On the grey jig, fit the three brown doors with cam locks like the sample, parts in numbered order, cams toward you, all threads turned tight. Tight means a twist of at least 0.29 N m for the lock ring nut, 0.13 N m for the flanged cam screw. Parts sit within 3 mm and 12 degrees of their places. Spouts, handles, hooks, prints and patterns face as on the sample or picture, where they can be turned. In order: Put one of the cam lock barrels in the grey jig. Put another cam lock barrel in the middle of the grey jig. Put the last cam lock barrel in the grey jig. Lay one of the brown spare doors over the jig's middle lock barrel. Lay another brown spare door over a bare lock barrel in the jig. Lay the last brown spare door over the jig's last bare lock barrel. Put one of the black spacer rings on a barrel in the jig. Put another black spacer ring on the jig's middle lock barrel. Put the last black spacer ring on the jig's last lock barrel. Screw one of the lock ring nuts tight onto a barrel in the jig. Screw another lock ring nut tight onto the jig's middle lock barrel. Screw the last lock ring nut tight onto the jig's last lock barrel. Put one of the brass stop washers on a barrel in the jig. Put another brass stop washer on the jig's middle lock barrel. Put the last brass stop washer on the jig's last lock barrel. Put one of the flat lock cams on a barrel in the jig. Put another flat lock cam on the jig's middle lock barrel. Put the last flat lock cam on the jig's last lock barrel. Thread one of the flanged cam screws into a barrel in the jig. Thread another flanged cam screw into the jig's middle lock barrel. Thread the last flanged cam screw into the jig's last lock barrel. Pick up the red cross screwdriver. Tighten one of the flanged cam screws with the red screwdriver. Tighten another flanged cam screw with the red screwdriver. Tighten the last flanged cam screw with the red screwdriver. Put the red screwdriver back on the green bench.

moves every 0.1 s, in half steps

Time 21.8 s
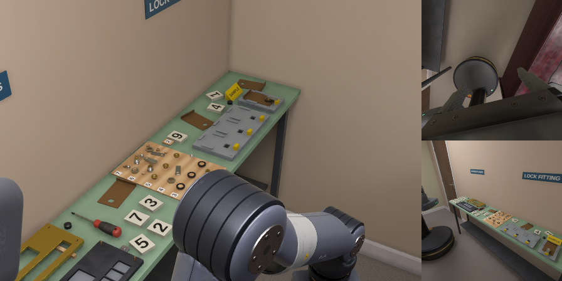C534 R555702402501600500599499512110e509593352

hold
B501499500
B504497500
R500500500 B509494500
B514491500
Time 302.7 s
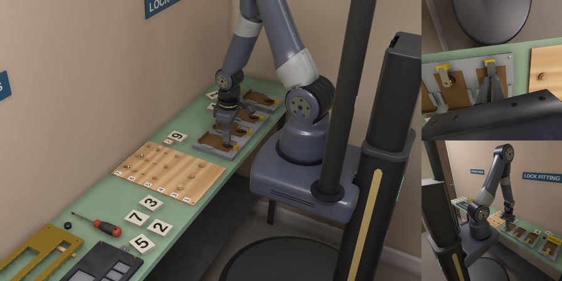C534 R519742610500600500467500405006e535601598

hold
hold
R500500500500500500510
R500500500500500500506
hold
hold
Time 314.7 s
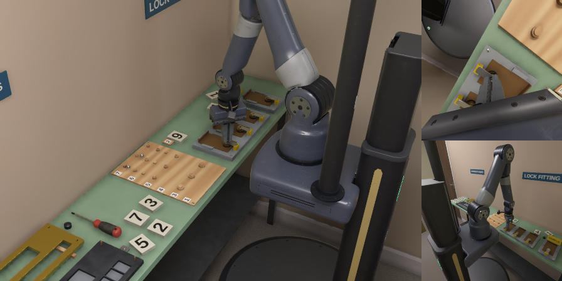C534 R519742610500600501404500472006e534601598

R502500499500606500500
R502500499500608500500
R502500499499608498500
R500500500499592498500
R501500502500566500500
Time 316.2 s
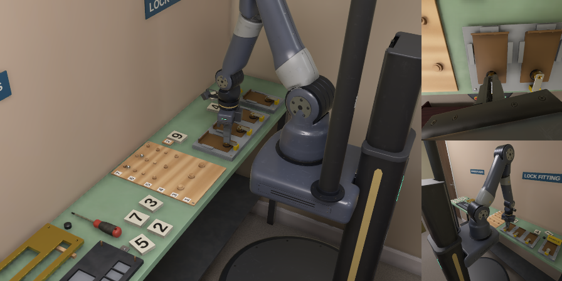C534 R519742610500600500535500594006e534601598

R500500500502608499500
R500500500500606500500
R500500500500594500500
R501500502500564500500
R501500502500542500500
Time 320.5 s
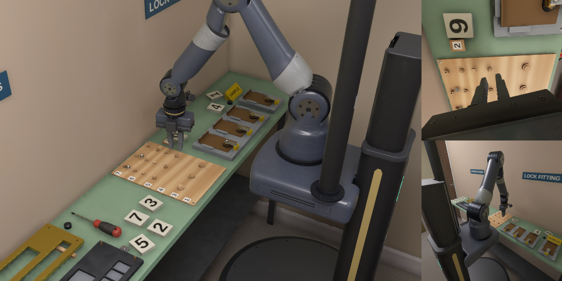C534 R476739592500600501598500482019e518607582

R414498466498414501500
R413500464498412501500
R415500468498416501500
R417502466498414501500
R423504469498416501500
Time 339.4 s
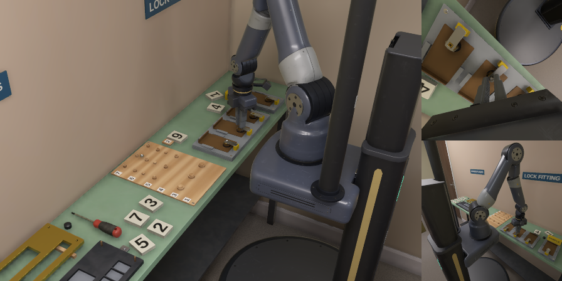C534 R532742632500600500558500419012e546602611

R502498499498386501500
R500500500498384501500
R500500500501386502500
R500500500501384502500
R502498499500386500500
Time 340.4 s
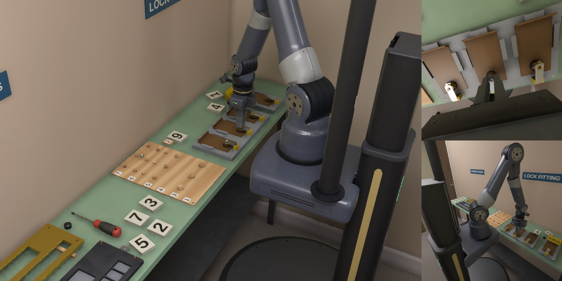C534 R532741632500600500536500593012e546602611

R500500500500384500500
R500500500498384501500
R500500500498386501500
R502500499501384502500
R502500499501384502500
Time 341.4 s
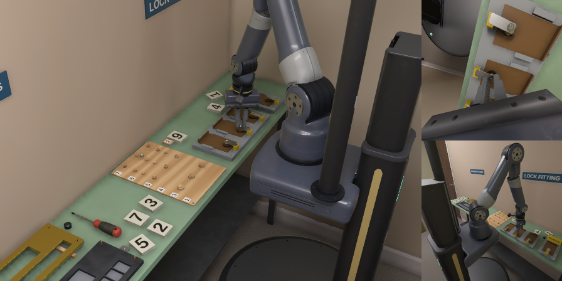C534 R532742632500600500402500482012e546603611

R500500500500470500500
R500500500
hold
R502500499500500500488
hold
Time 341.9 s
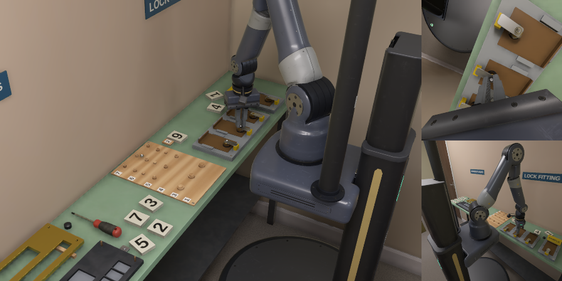C534 R532742632500600500403500475007e545603611

hold
hold
R500500500500504500500
R500500500500536500500
R500500500500578500500
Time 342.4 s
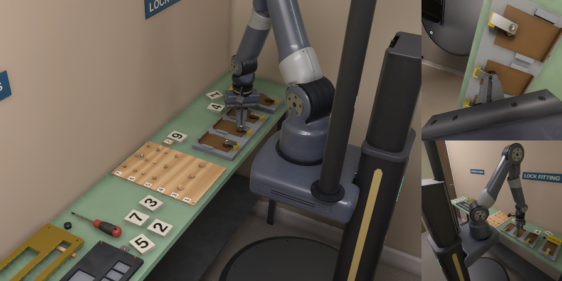C534 R532742632500600500400500495006e545603611

R500500500502600499500
R500500500502604499500
R500500500500608500500
R500500500500606500500
R500500500502608499500
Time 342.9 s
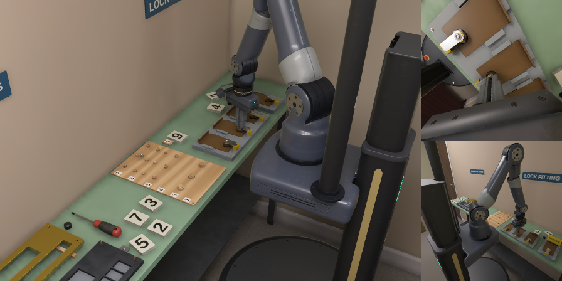C534 R532742632500600500441500581006e546603611

R500500500502608499500
R500500500500606500500
R500500500500606500500
R500500500500608500500
R500500500500606500500
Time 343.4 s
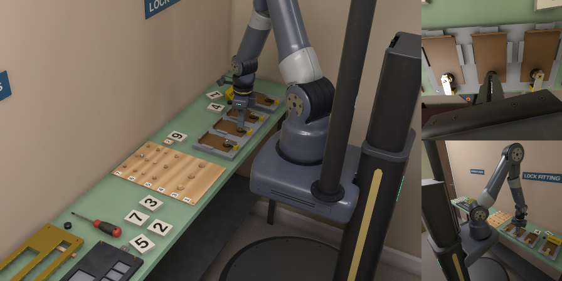C534 R532742632500600500537500593006e546603611

R500500500499608498500
R500500500499606498500
R500500500502606499500
R500500500502608499500
R500500500500608500500
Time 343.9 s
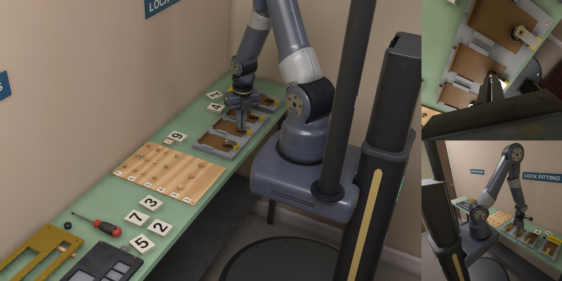C534 R532742632500600500598500519006e545603611

R500500500500606500500
R501500502500606500500
R500500500500608500500
R500500500500608500500
R500500500500606497500
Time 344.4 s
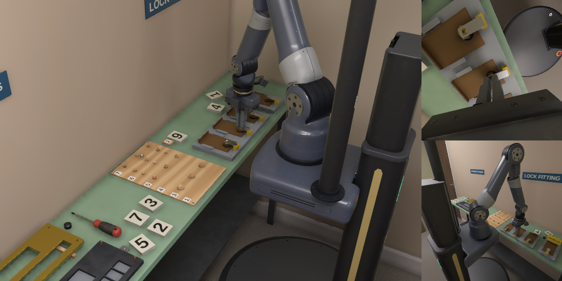C534 R532742632500600500570500429006e546603611

R500500500499608498500
R500500500500610500500
R500500500502608499500
R500500500502606499500
R500500500500608500500
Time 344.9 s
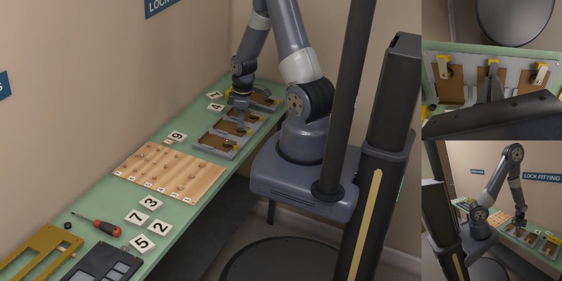C534 R532742632500600500477500403006e545603611

R500500500500604500500
R500500500500570500500
R500500500500530500500
hold
hold
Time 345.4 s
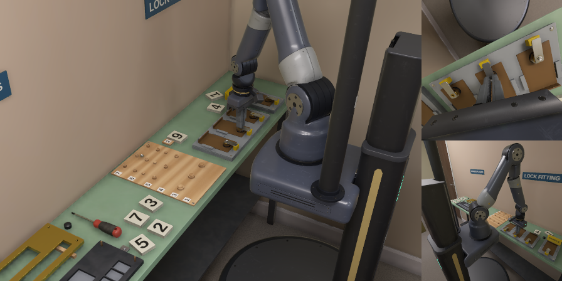C534 R532742632500600500439500421006e545603611

R500500500500500500510
R500500500500500500506
hold
R502500499
R502500499500496500500
R502498499500460500500
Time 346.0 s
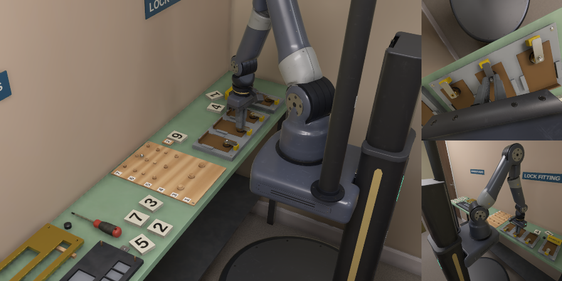C534 R532742632500600500440500420012e545603611

R500496500498416501500
R500496500498390501500
R502498499501384502500
R502500499501384502500
R500500500498386501500
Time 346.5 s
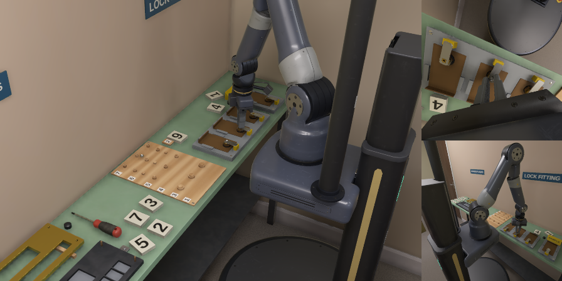C534 R532742632500600500529500404012e546603611

R500498500498384501500
R500498500500386500500
R502500499500384500500
R500500500498384501500
R500500500498384501500
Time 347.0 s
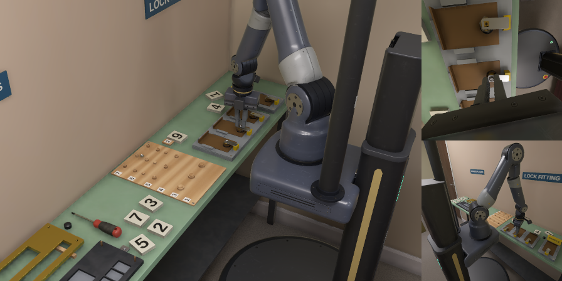C534 R532742632500600500598500481012e546603611

R502500499501384502500
R502500499501384502500
R501498502500386500500
R501498502500384500500
R500500500498384501500
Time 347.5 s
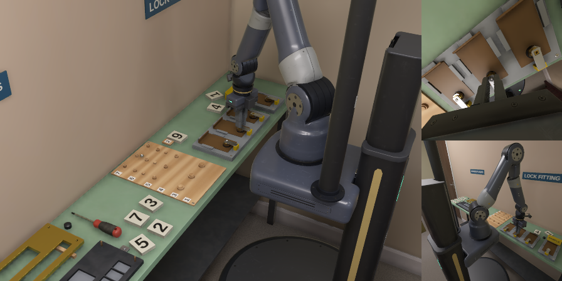C534 R532742632500600500564500577012e546602611

R502500499498382501500
R500500500500384500500
R500498500500384500500
R500500500500384500500
R502500499501384502500
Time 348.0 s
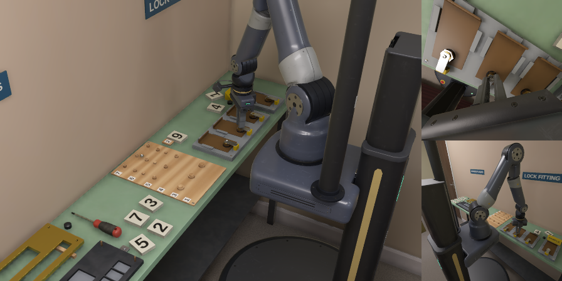C534 R532742633500600500462500592012e546603611

R502500499498382501500
R500498500498386501500
R500500500500386500500
R502500499501386502500
R502502499498388501500
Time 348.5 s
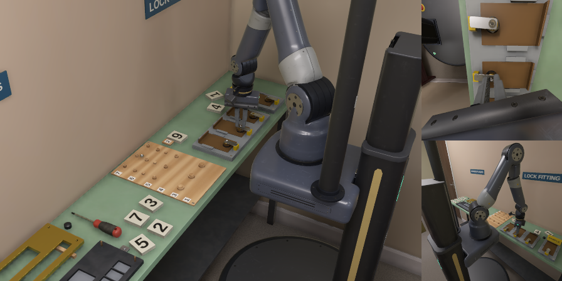C534 R532742632500600500400500509012e546603611

R500502500500424500500
R500500500500468500500
hold
hold
R500500500500500500488
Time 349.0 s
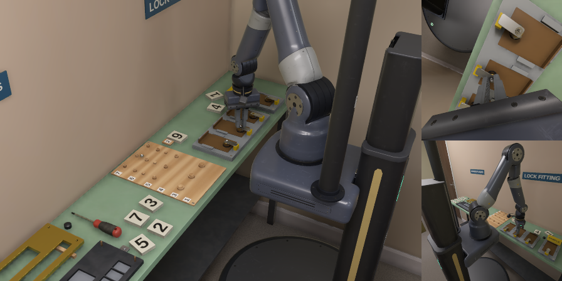C534 R532742632500600500403500475012e545603611

hold
hold
hold
R500500500501504502500
R500500500501536502500
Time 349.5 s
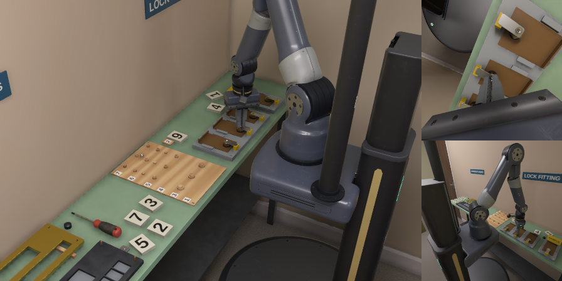C534 R532742632500600500403500475006e545603611

R500500500500578500500
R500500500500602500500
R500502500500606500500
R500502500502608499500
R500502500500608497500
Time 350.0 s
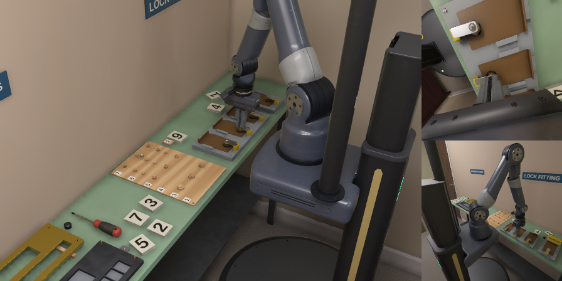C534 R532742632500600500419500559006e545603611

R500502500500606500500
R500502500500606500500
R500502500500608500500
R500502500502608499500
R500502500502606499500
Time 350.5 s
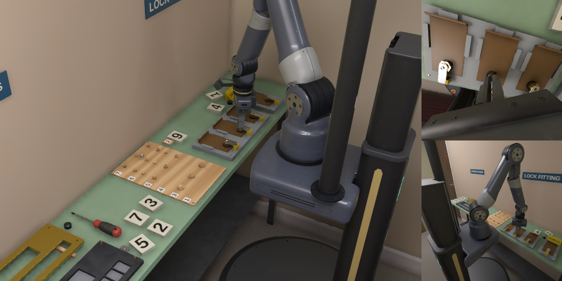C534 R532742632500600500506500600006e545603611

R500500500500608500500
R500502500500608500500
R500502500500606500500
R500502500500608500500
R500502500499608498500
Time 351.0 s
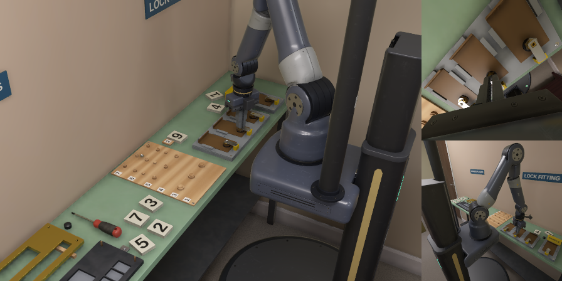C534 R532742632500600500587500549006e545603611

R500502500499608498500
R501502502500608500500
R501502502502608499500
R500502500502608499500
R500502500500608500500
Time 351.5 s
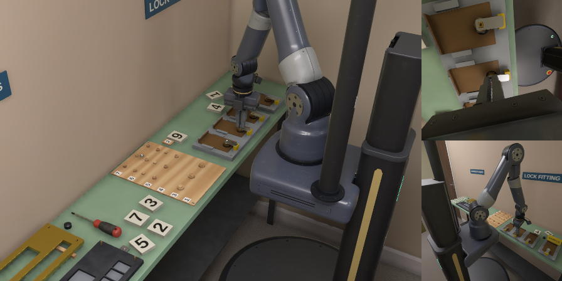C534 R532742632500600500588500453006e545603611

R500502500500608500500
R500502500500606500500
R500502500500608500500
R500502500500610500500
R500502500499608498500
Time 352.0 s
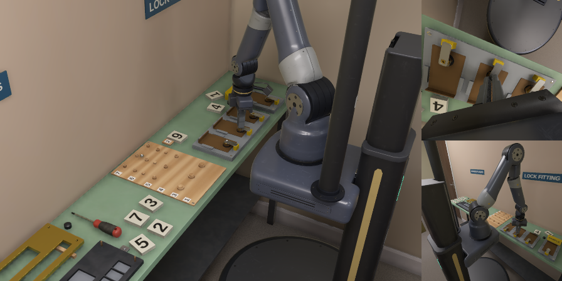C534 R532742632500600500507500400006e545603611

R500502500499608498500
R500502500502604499500
R500502500500570500500
R500502500500528500500
hold
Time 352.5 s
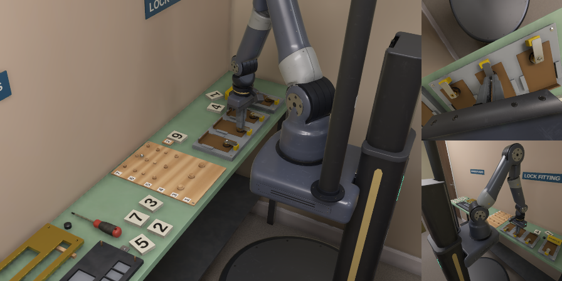C534 R532742632500600500439500421006e545603611

hold
R500500500500500500500
hold
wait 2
R500500500500500500510
hold
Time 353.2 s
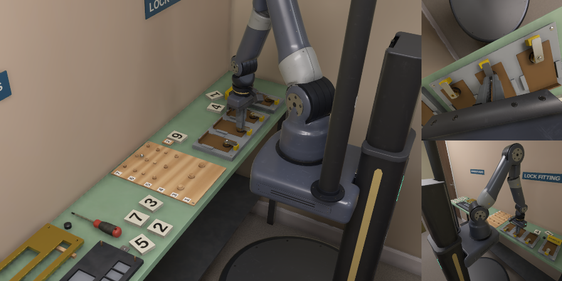C534 R532742632500600500438500421011e545603611

hold
hold
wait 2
R498490497500484500500
R492482496500466500503
R477484489500450500500
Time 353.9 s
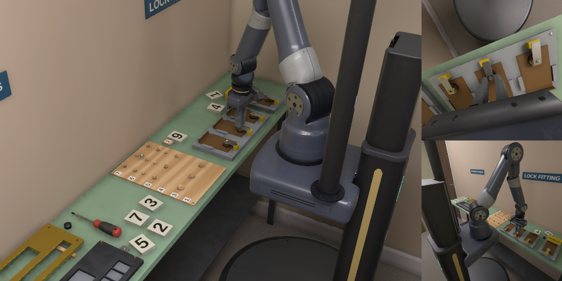C534 R531740632500600500448500414017e546602609

R462490481498438501500
R447494474498424501500
R437496471500416500500
R428498465500414500500
R422498463498416501500
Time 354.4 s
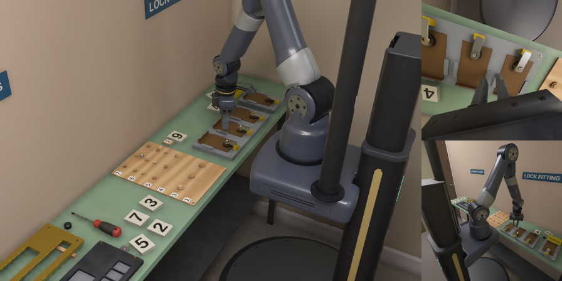C534 R516739625501600500516500401019e538602603

R419500462498414501500
R419500462498414501500
R419500462500414503500
R418500461498414501500
R420498461498414501500
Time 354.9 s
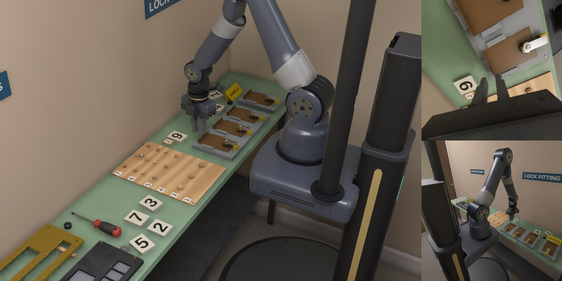C534 R493739614500600500583500444019e526605595

R418498461498412501500
R419500462498416501500
R419500462498416501500
R419500462498414501500
R420500464498414501500
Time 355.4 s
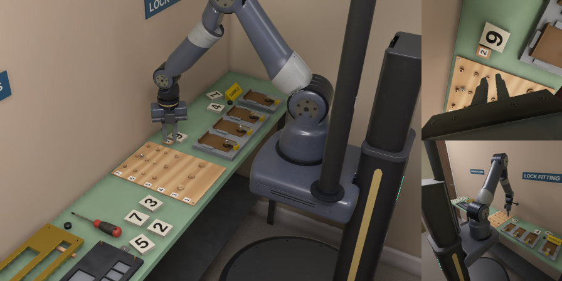C534 R470739603501600500597499523019e515611588

R425502465498416501500
R429504467500416503500
R441510473500426503500
R455514478498440501500
R473518487500458500500
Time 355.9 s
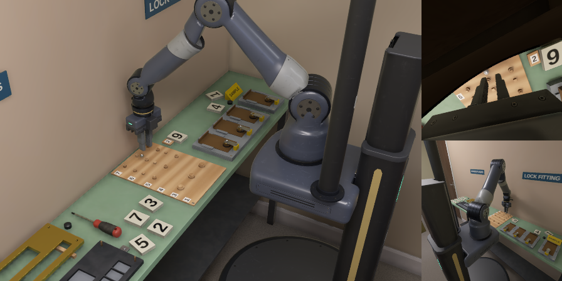C534 R453741595500600500559500580019e506618583

R488518494500472500500
R499512498498486501500
hold
hold
R501498502
R501500502
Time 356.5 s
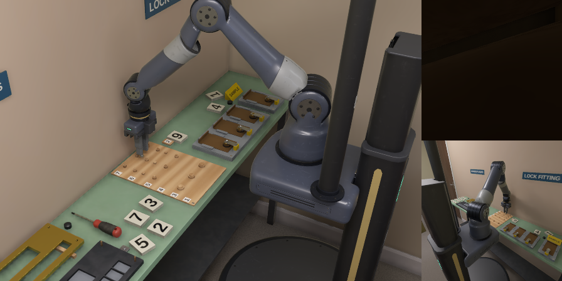C534 R451744594500600500548500587019e504621583

R501508502
R503516500
R503518500
R502512499
R500506500
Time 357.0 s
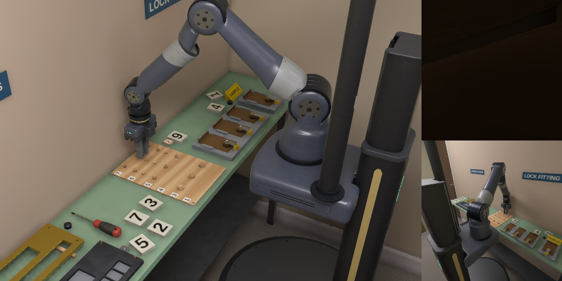C534 R451748594500600500549500587019e503623583

hold
hold
R503498500500500500481
hold
hold
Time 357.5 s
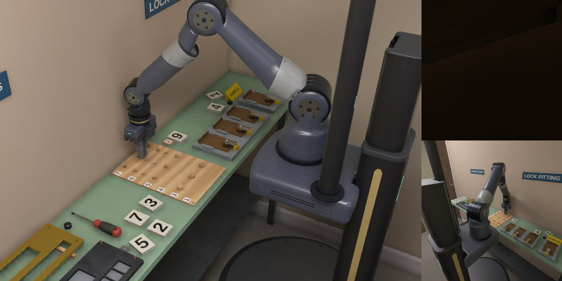C534 R451748594500600500549500587007e503623583

hold
hold
hold
R503484500
R504470502500498500500
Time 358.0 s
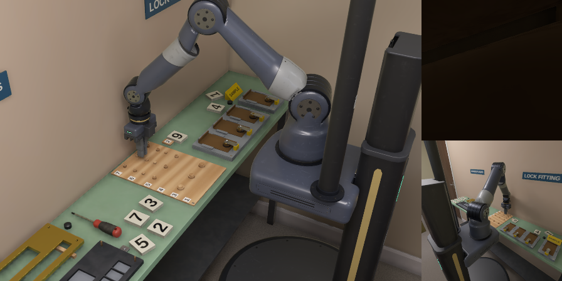C534 R451746594500600500548500587006e503623583

R513460508500492500500
R526458516500482500500
R545466529500472500500
R565476539500462500500
R578488550500456500500
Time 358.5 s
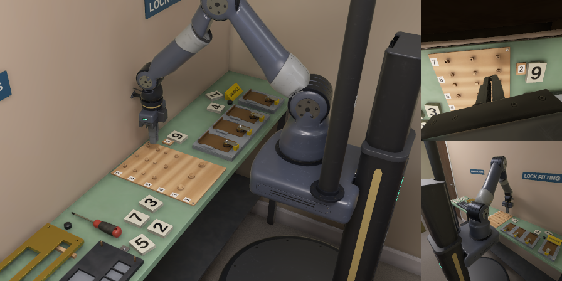C534 R462738602500600500525500597006e512614586

R586494554500450500500
R590498556500448500500
R591498558500448500500
R591498558500448500500
R590498556500450500500
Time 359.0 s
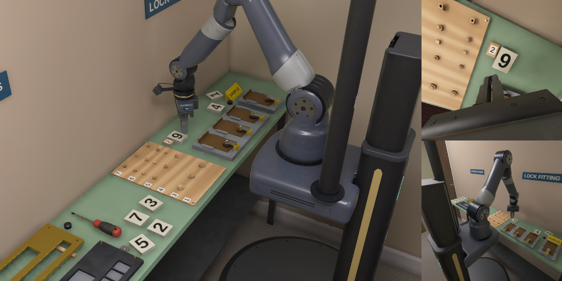C534 R486737617500600499478500597006e523607595

R590498556500448500500
R588498557500448500500
R588500557502448499500
R590500556502448499500
R587498556500448500500
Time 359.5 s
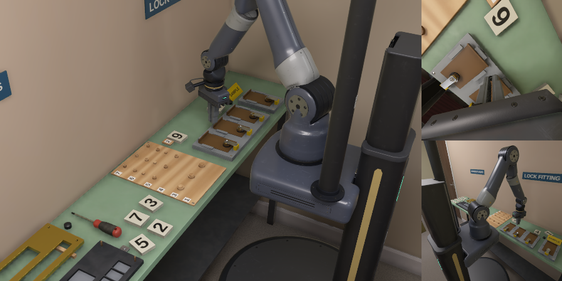C534 R510737633500600500435500576006e536604605

R591498558500448500500
R590500556500448500500
R590500556500446500500
R581500555502448499500
R576500551502448499500
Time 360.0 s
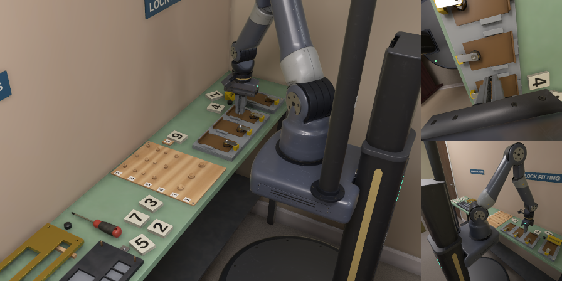C534 R534737648500600500407500537006e549603614

R565502542500456500500
R555506535500464500500
R536510523502474499500
R519512513502484499500
R508508504500492500500
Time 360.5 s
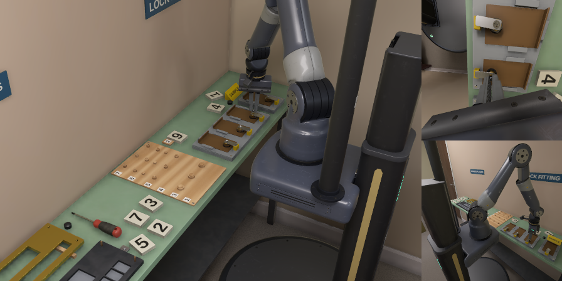C534 R544740655500600500401500511006e556605620

R503502500
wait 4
R499498498
hold
hold
hold
R499502498
R499506498
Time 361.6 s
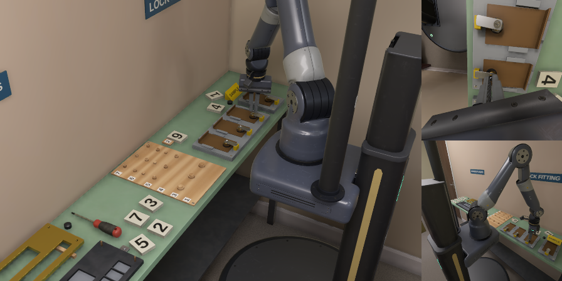C534 R544740655500600500401500511006e556605620

R499508498
R500508500
R500506500
R502508499
R500500500
hold
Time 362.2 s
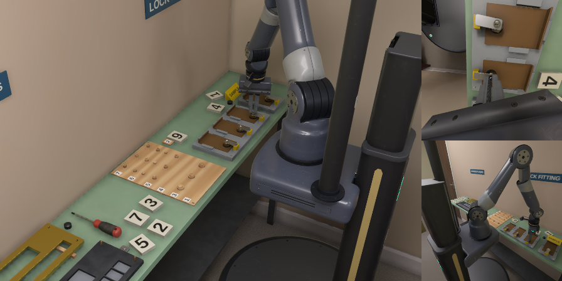C534 R544741655500600500401500511006e556606621

hold
R502500499
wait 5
R502502499
R503504500
R502508499
R502510499
R500500500
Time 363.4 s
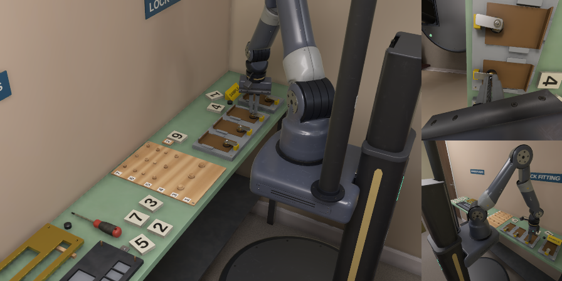C534 R544741655500600500401500511006e556606621

hold
hold
R502500499
hold
hold
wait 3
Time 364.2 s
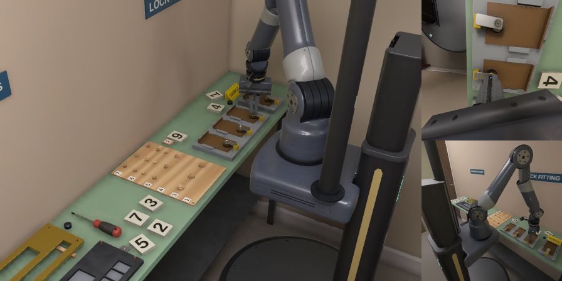C534 R544741655500600500401500511006e556606621

R500500500
R500502500
R500506500
R502506499
R502506499
R502506499500500500500
